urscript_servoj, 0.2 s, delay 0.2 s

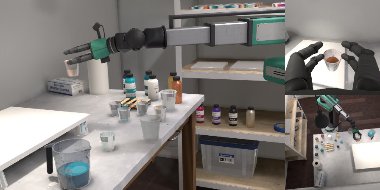R joints -78 115 141 -59 -25 151, 338 919 316, 55 81 -22, 83 -56 1, 44, tips 18 -31 146, 18 30 146, -18 31 146, -18 -31 147. Torso joints 840. Camera -1006 1162 511, 90 -34 -26, -37 -93 -5
servoj([-1.3617, 0.115, 0.141, -1.0358, -0.4432, 2.6439])
rq_move(165)
set_thumb([0.018, -0.031, 0.146])
set_index([0.018, 0.030, 0.146])
set_middle([-0.018, 0.031, 0.146])
set_ring([-0.018, -0.031, 0.147])
set_torso([0.840])

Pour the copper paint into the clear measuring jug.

servoj([-1.4346, 0.112, 0.137, -0.8942, -0.3565, 2.4897])
rq_move(164)
set_middle([-0.018, 0.018, 0.144])
set_ring([-0.018, -0.017, 0.144])
